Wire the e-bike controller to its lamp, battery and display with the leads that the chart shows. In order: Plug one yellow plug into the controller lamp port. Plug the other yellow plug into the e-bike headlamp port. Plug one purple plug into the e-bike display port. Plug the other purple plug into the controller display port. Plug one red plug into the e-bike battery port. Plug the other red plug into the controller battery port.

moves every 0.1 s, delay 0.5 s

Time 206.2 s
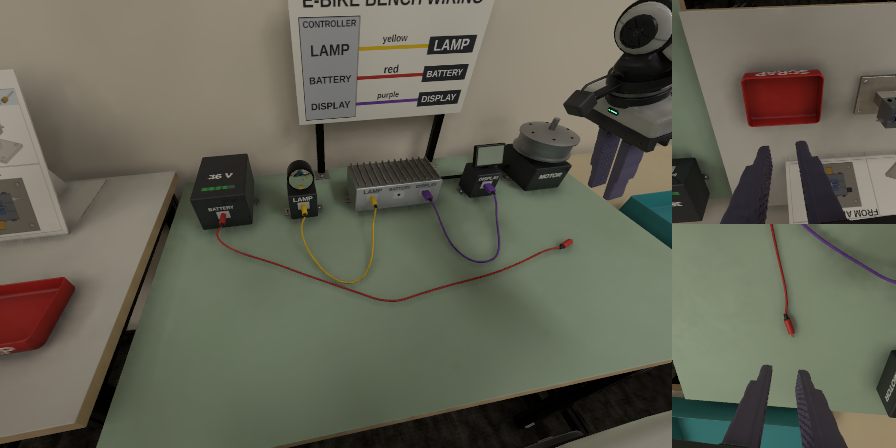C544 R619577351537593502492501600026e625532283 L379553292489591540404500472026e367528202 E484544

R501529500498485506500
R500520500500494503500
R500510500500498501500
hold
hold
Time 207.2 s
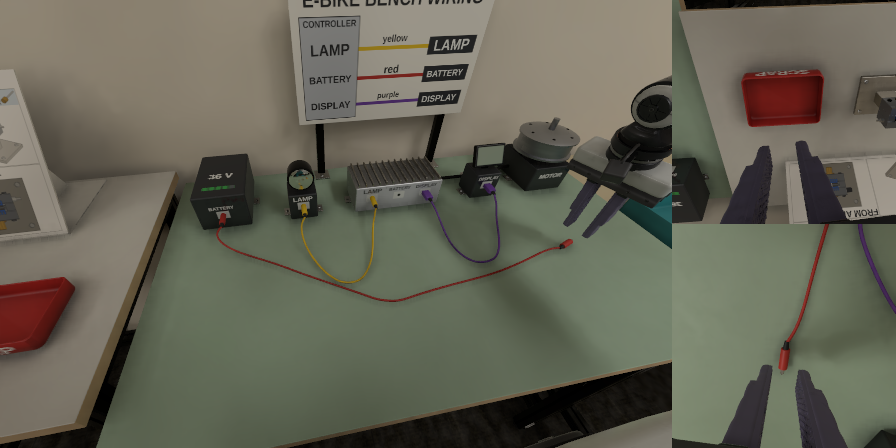C544 R622602351518598511450500587026e631537272 L379553292489591540404500472026e367528202 E484544

R500516499
R500508500
R500503500
hold
hold
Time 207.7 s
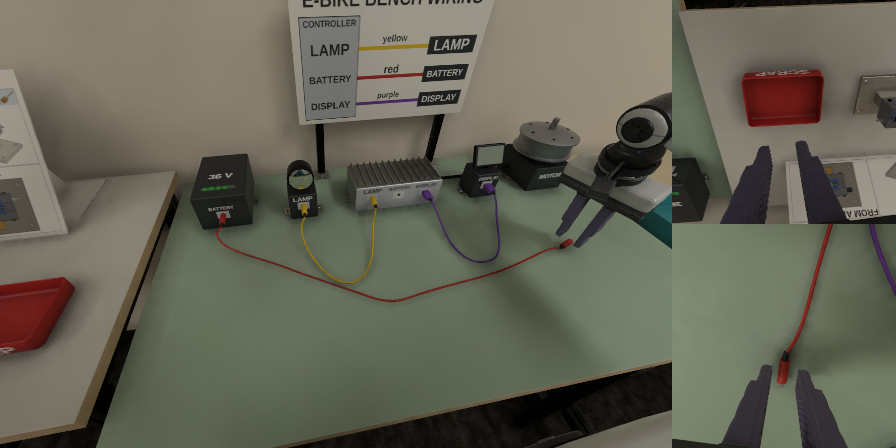C544 R622611351519598511450500587026e631538272 L379553292489591540404500472026e367528202 E484544

R500500500500500500474
hold
hold
hold
hold
hold
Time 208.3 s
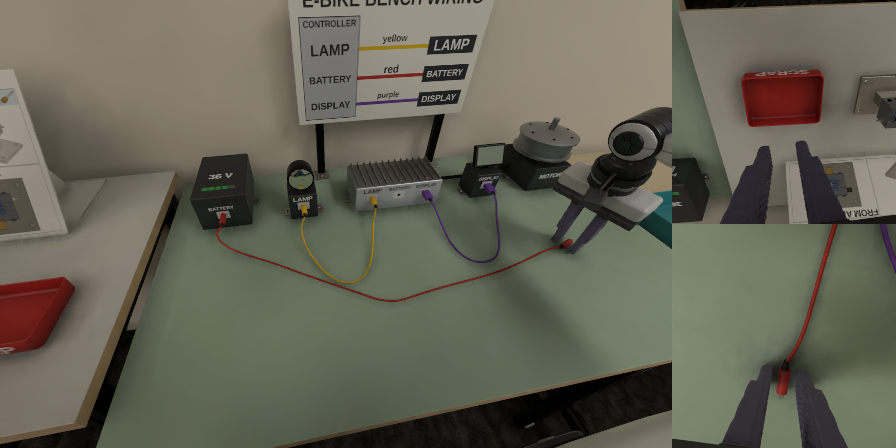C544 R623614351518598511450500587026e631539272 L379553292489591540404500472026e367528202 E484544

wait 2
R499492501
R497483502
R490471508500498500500
R482463515500494500500
R471464520500486499500e489490519
R462471522500480499500e487488521
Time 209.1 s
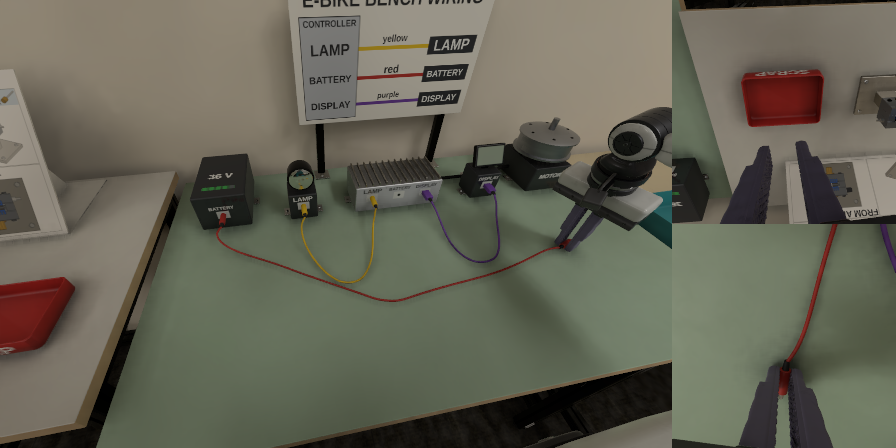C544 R623614351519598511450500587011e631539272 L379553292489591540404500472026e367528202 E484544

R456478521500477499500
R453484519501476500500
R450489516501475500500
R448494512501475500500
R446498509501476501500
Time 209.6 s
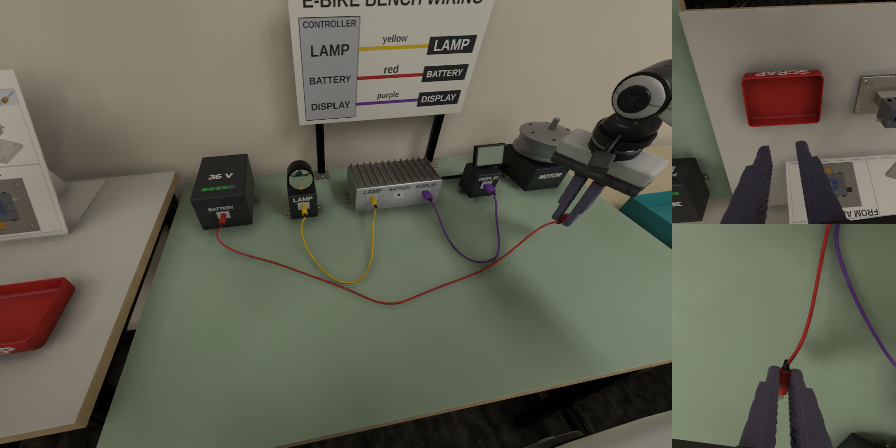C544 R614598357517598513441499581011e628536278 L379553292488591540404500472026e367528201 E484544

R446501506500476501500
R446504503500476500500e484497517
R446507501501476500500e484497516
R447511500501476501500e483500516
R449516500501477501500e482503516
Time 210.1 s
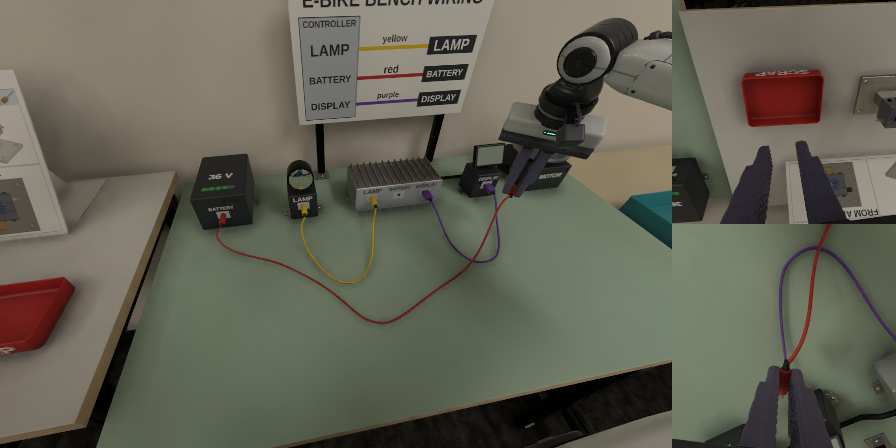C544 R588590367510597521411500546011e620532290 L379553292488591540404500472026e367528202 E484544

R454522504501483501500e478505518
R461526508500490500500
R475522511500495500500
R489515510
R498507506
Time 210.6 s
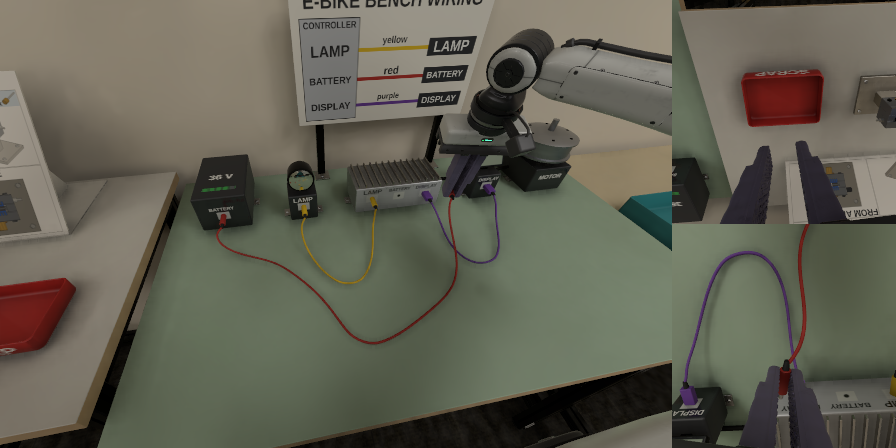C544 R558593369500597524400500501011e611532299 L379554292488591540404500472026e367528202 E484544

hold
hold
hold
R498501503
R496502506
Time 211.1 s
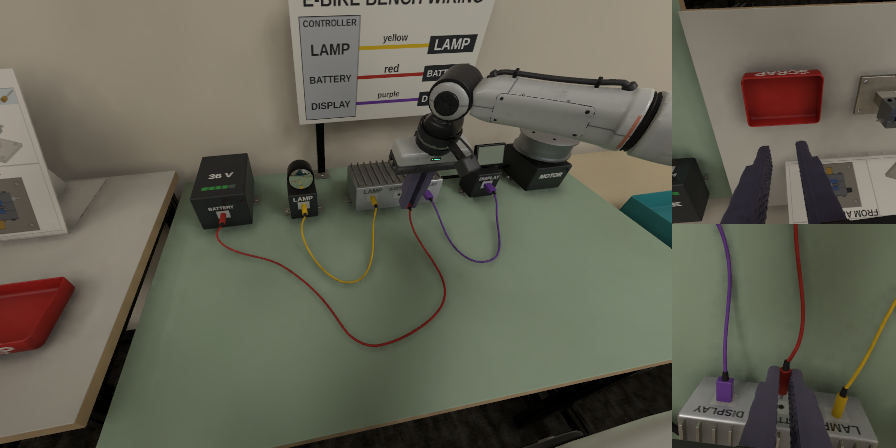C544 R540605373495597524402500482011e600535308 L379553292489591540404500472026e367528202 E484544

R496502506
R498500506
R499500506
R499500505
R499500506
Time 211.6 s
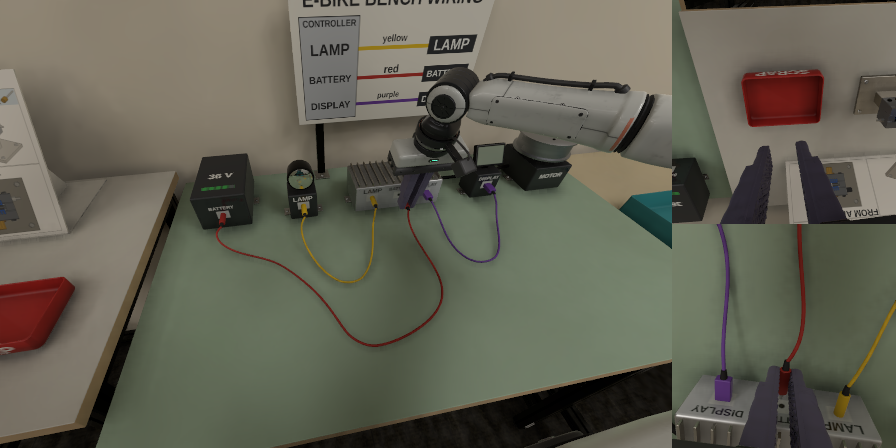C544 R539605375495597524402499482011e599535308 L379553292489591540404500472026e367528202 E484544

R499500507500500500500
R498500509
R498500510
R498500511
R498500512
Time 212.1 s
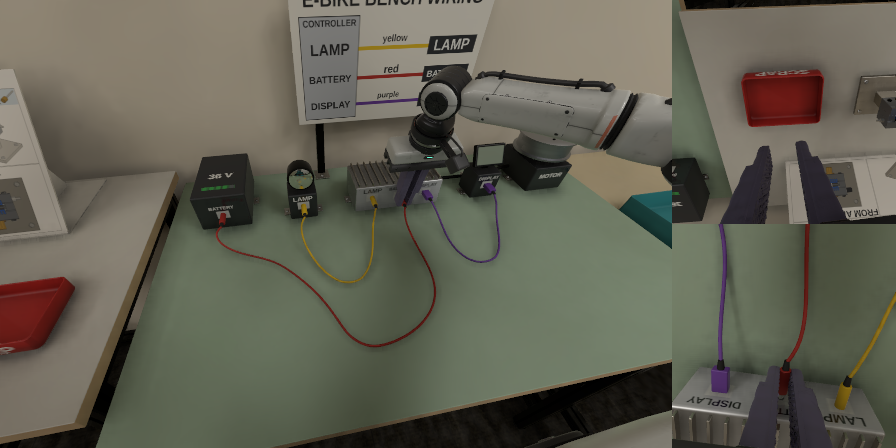C544 R539605377495597524402499482011e597535310 L379553292489591540404500472026e367528202 E484544

R498500509
hold
hold
R499500503
R500500499
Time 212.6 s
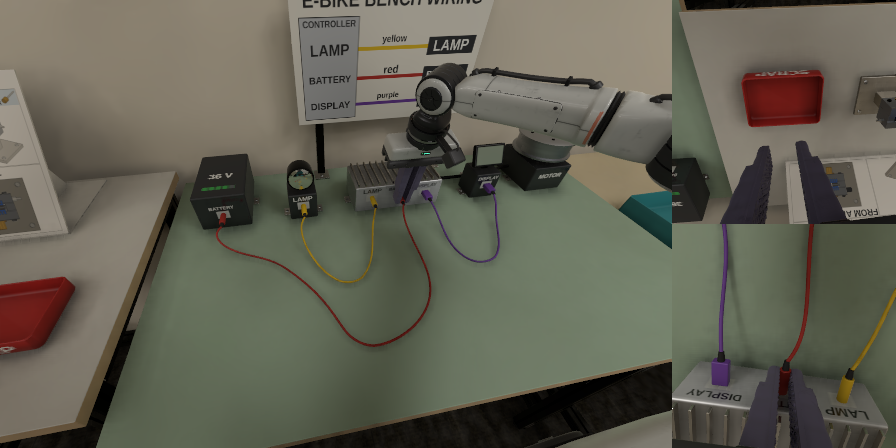C544 R538605379496598522402500482011e594535311 L379553292488591540404500472026e367528202 E484544

R500500498
R500500498
hold
hold
R500500499499500500515
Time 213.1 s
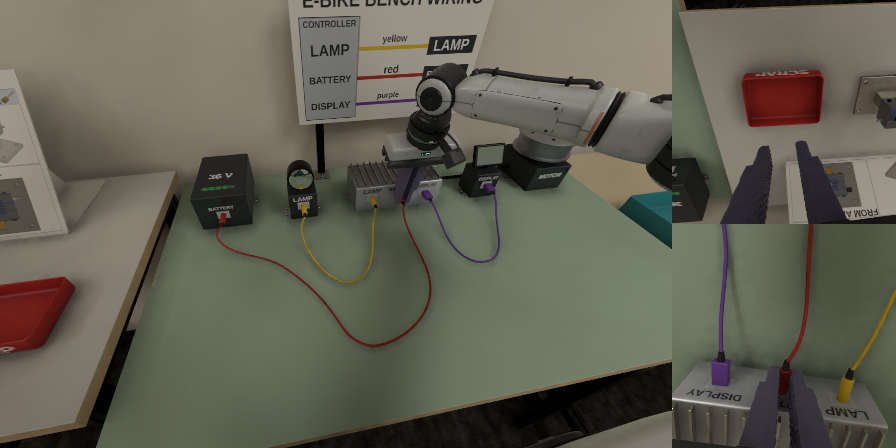C544 R538605379496597523402500482011e594535311 L379553292489591540404500472026e367528202 E484544

R499500500
hold
R500500500
hold
hold
hold
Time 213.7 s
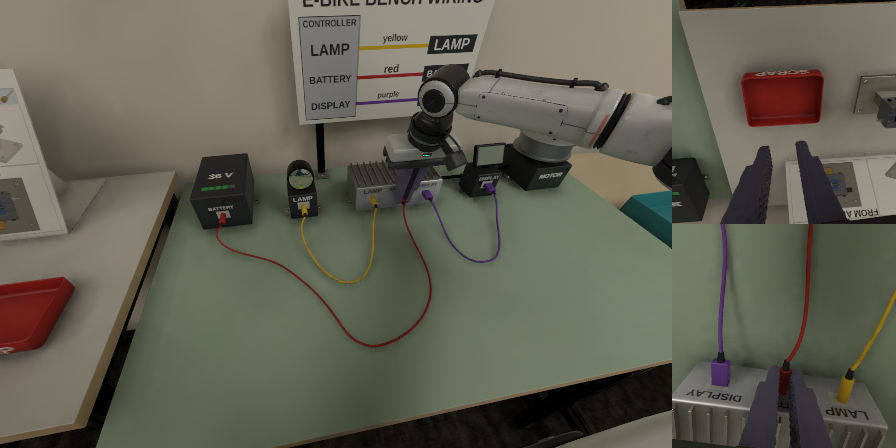C544 R538605379495597524402499482011e595535310 L379553292489591540404500472026e367528202 E484544

hold
R500493498
R501484494
R503472487e510487494
R504463479500500500540e515482490
R505457470500500500540
R507458463499500499540
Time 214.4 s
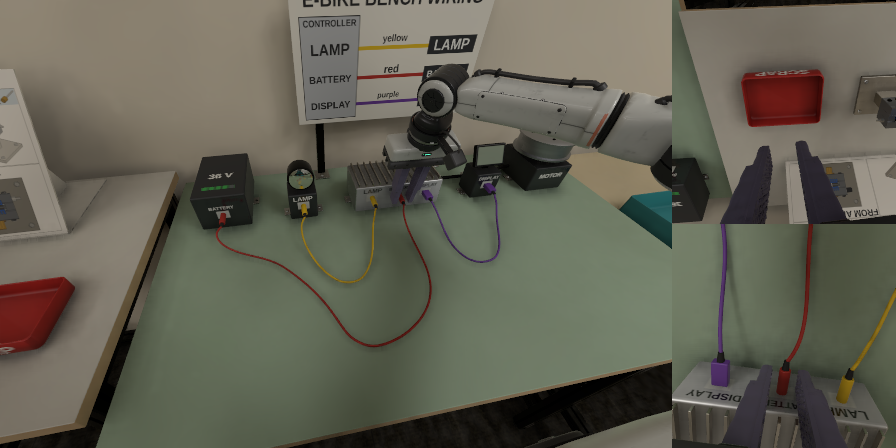C544 R538605379495597523402499482026e595535310 L379553292489591540404500472026e367528202 E484544

R508460459499500499540
R508464456499500500540
R508469456499500500537
R508475459e516492484
R506483470e511493488
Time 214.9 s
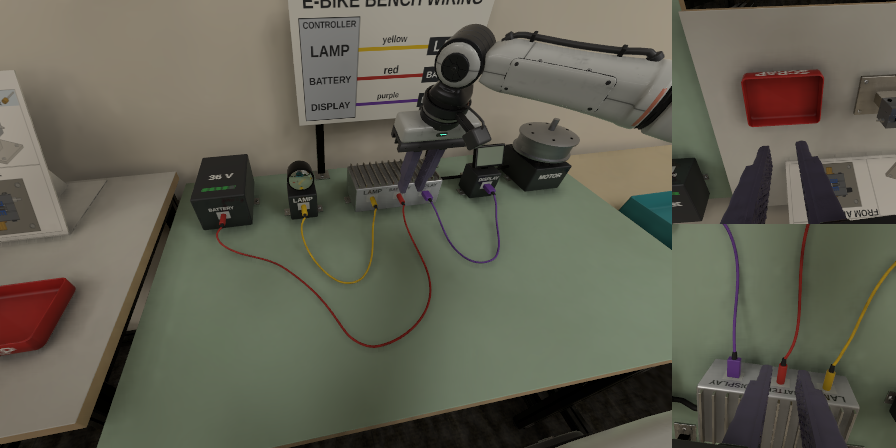C544 R540589370495597524402499482026e602529306 L379553292489591540404500472026e367528202 E484544

R503490481
R501496491
hold
hold
hold
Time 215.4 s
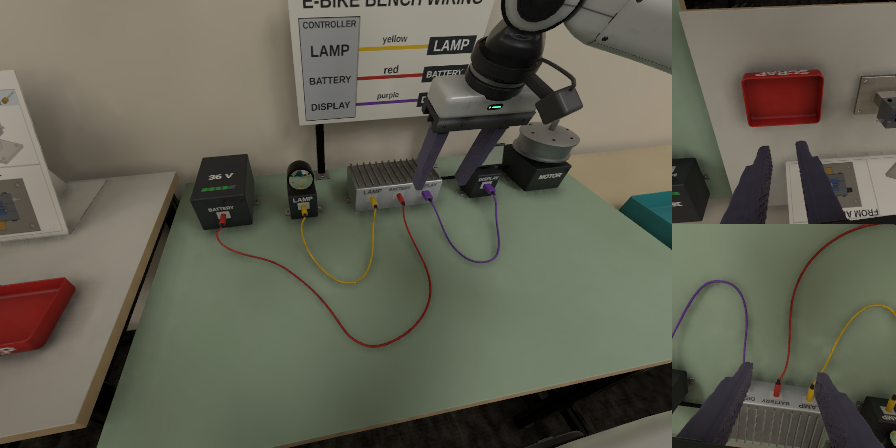C544 R544570347495597524402500482073e612524297 L379553292489591540404500472026e367528202 E484544

hold
hold
hold
hold
hold
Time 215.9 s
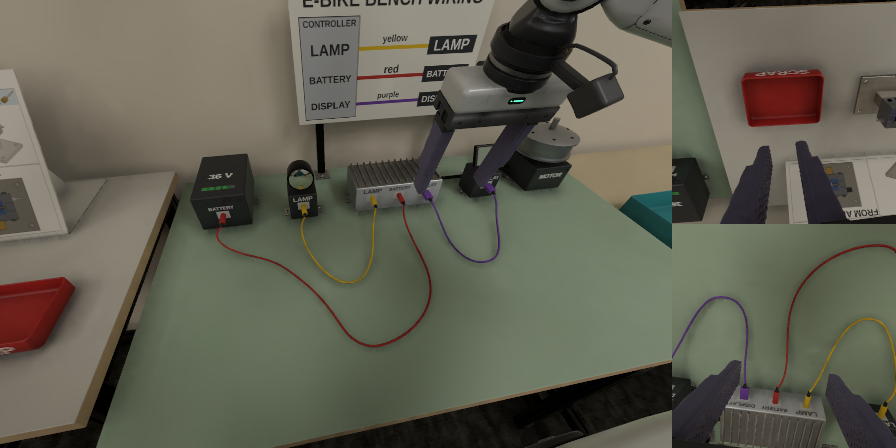C544 R545567341496597523402500482090e614523295 L379553292489591540404500472026e367528202 E484544

hold
hold
hold
hold
hold
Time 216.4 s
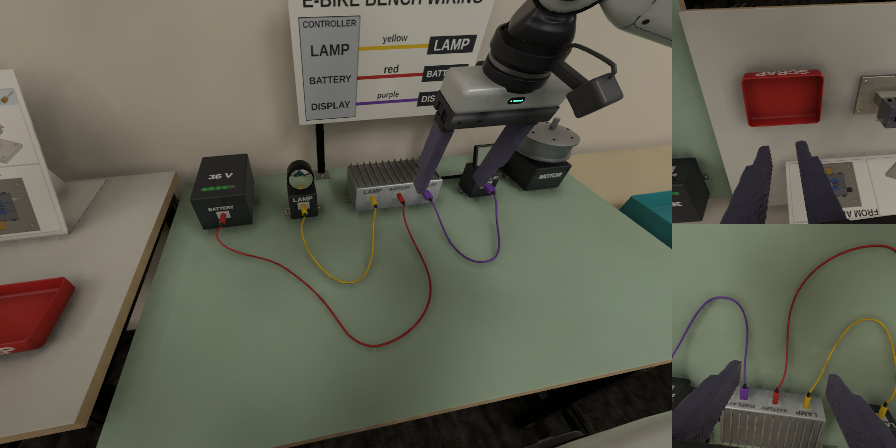C544 R545567341496597523402500482090e614523295 L379553292489591540404500472026e367528202 E484544

hold
hold
hold
hold
hold
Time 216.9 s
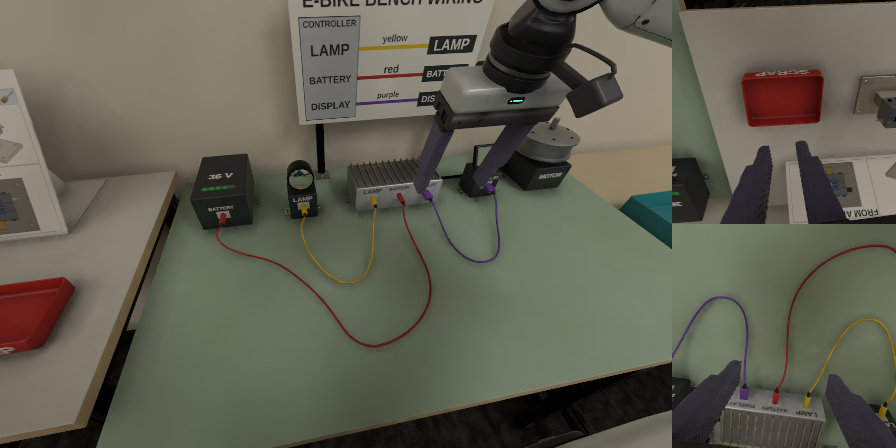C544 R545567342496597523402500482090e614523295 L379553292489591540404500472026e367528202 E484544

done
